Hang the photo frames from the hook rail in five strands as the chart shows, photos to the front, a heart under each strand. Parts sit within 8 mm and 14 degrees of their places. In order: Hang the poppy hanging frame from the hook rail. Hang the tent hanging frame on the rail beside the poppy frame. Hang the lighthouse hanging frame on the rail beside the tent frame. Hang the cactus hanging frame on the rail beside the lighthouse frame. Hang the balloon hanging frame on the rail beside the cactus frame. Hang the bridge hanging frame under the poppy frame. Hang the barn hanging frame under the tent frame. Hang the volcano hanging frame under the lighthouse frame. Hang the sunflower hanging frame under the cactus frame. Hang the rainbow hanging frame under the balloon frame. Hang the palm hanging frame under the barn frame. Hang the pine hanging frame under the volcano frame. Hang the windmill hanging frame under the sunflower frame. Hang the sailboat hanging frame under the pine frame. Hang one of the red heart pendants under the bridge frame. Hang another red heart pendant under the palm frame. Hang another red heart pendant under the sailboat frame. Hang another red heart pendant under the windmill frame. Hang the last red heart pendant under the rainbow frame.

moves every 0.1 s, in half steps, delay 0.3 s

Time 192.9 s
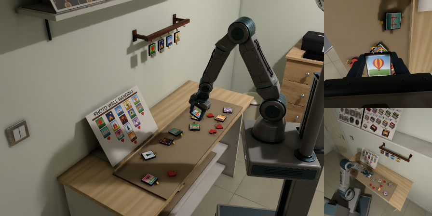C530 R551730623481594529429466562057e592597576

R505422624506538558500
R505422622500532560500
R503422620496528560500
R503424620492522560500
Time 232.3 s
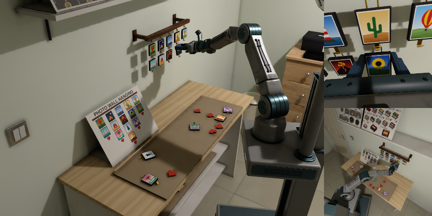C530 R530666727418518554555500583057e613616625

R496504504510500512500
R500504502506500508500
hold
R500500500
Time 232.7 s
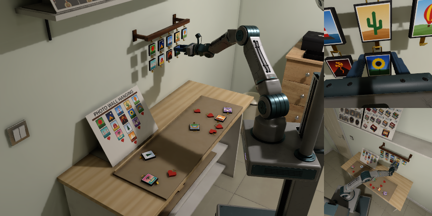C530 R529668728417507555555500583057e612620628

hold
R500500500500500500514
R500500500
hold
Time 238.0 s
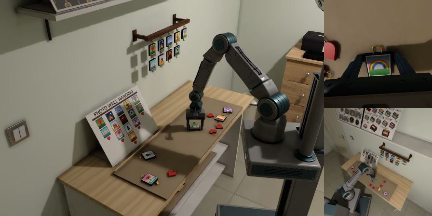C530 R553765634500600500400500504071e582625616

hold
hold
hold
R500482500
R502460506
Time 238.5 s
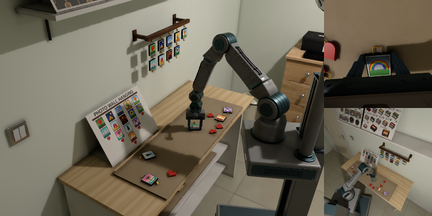C530 R553765634500600500400500504057e582625616

R503430524508506502500
R505408546518512504500
R506408562532524507500
R508422570540532511500
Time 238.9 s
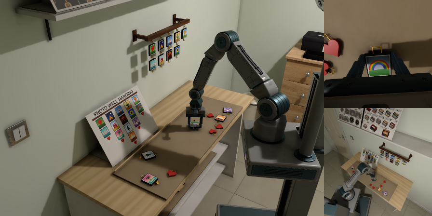C530 R553759635500600501400500505057e585622615

R504436568542538515500
R504446564542540519500
R504450564541542525500
R502444570541546535500
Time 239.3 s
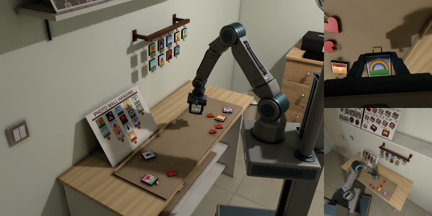C530 R554741648496597524403490523057e588610601

R504438580539552547500
R506432588535554557500e471514465
R506428594526552567500e508498514
R503428598518548576500e543484553
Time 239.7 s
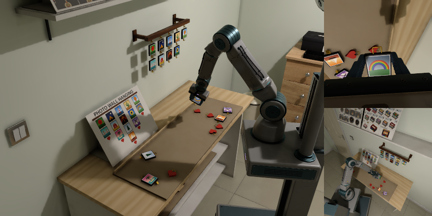C530 R555729662488584553420460545057e577609583

R501432596506538582500e574476580
R502434592498528582500
R500434588492520580500
R498436584486512578500e592494582
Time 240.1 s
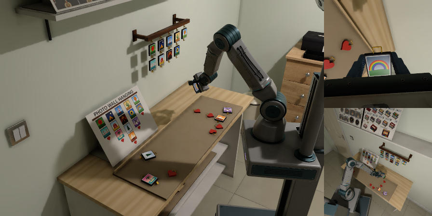C530 R556714682474564572471423557057e578608584

R494436586480506580500e588504578
R492436588474500579500e590516580
R493432596468496579500e590528584
R493426600462492579500
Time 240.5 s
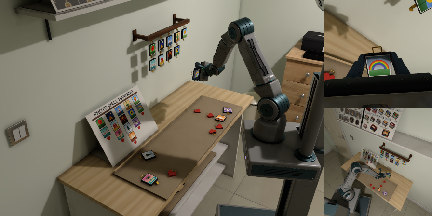C530 R556700700451547573525427564057e597605601

R489424604460490571500
R487422604462490561500
R479422599471492543500
R472428589481494526500
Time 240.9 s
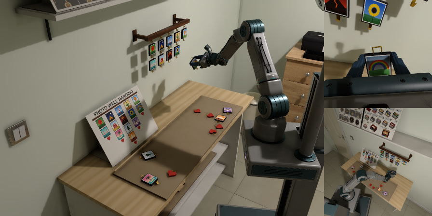C530 R554685721427528562555469578057e615610618

R468446563492498512500
R471466535498500504500
R482484514
hold
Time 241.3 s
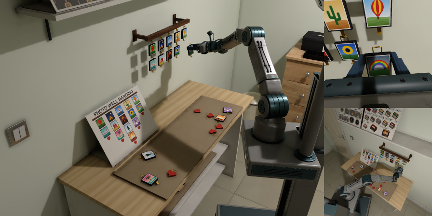C530 R550669741418518554555500584057e621622631

hold
hold
R492496504
R486494508
R482496512
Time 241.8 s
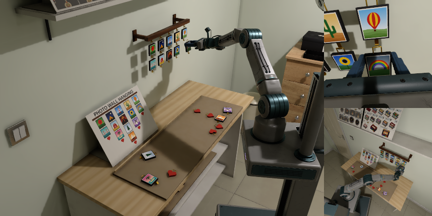C530 R547666744418517554555500584057e619625633

R484498510
R486502508502500502500
R490506506504500504500
R492510506506500508500
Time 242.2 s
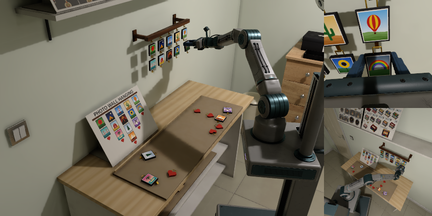C530 R545666745418517554555500584057e617627634

R494510506508500512500
R494508504510500514500
R494504502510500514500
hold
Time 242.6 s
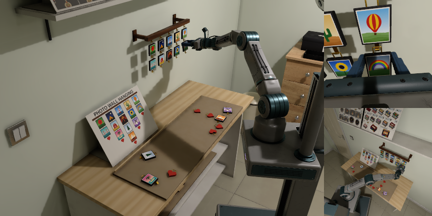C530 R542667747417513554555500584057e616630636

R500502500502500504500
hold
hold
hold
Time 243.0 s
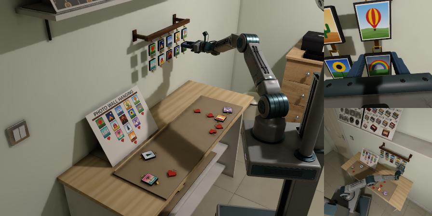C530 R541668748416503555555500584057e617633639

hold
R500498500500500500514
hold
hold
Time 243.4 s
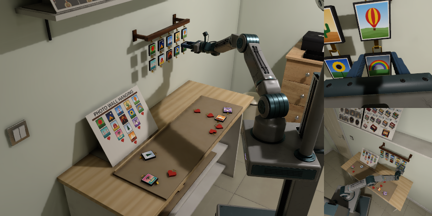C530 R541668748416502555555500584057e618634639

hold
R506500494
R518502482
R527504457
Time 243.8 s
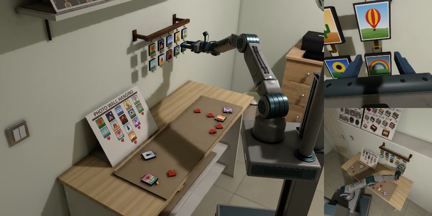C530 R541668748416502555555500584071e618634639

R526514419500500498500
R513524388498498496500
R495534370494498494500
R480540363490496490500
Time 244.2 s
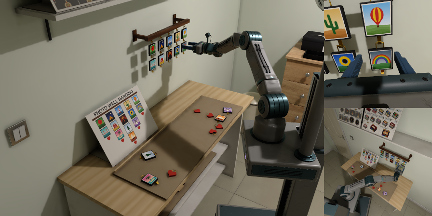C530 R545669741416502555555500584071e620629636

R470544363488494484500
R466544363487492480500
R462548363483490476500
R460550363479490473500
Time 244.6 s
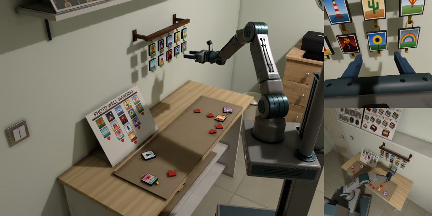C530 R544677714416510553554501584071e621614624

R458550365479492473500
R458550365479494473500
R459550367477494473500
R459550367477494473500
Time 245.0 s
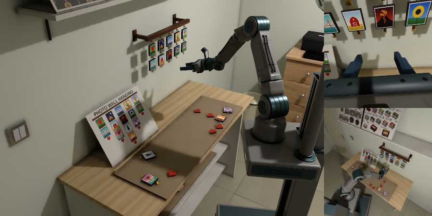C530 R536687686417531546549503587071e617604611

R459550369479494473500
R457550369479496471500
R457550369479498471500
R457550369481500471500
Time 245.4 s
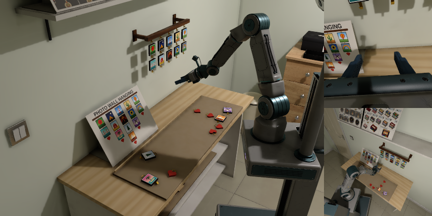C530 R528697657423553536547508588071e613598599

R459550371481500471500
R457550371481500471500
R457552373483502472500
R457552371485502470500
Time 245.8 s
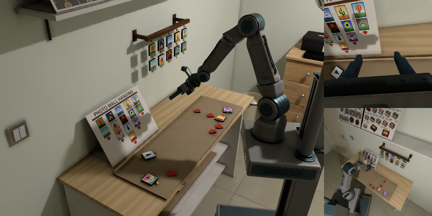C530 R519708630436572526548511587071e604596589

R457550371485502470500
R457550373485504470500
R459552373487504470500
R457552373487502468500
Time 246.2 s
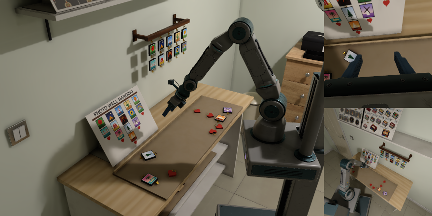C530 R509719602453587517552512585071e590598577

R457552375487502468500
R457554377489502470500
R459556377491502472500
R457558377493502476500
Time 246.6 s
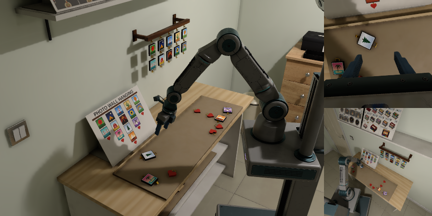C530 R500730575475596508556507582071e575606564

R457562381492500482500
R457566389494500488500
R461572401496500492500
R470568425498500496500
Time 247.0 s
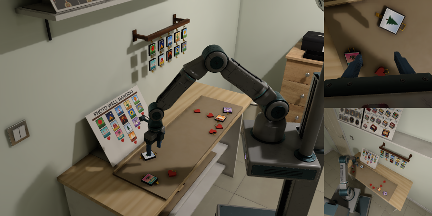C530 R491742549495600503559501581071e560621553

R483556460
R494536486
R498518498
R498504500
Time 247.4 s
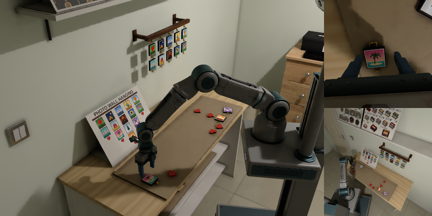C530 R484757530501600500559499581071e549638543

hold
hold
hold
R500508500500498500500
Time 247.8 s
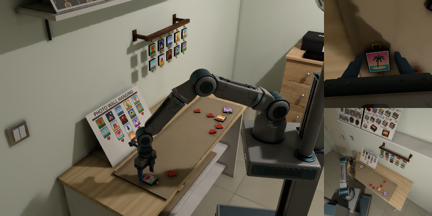C530 R484760529500600500559500581071e548643541

R500516500500494500500
R500520500
R498518500500498500500
hold
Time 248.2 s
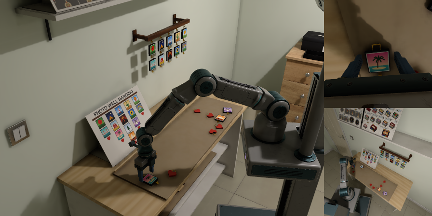C530 R484761529500600500558500582071e547643542

R500504500
hold
R502500500500500500478
hold
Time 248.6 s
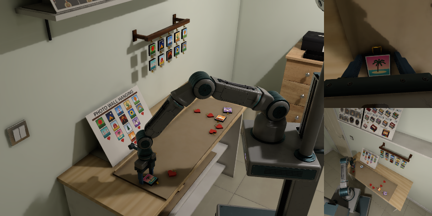C530 R483764529500600500556500583071e546646542

hold
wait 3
R500484502
R502464506
R507436528500500502500e521446527
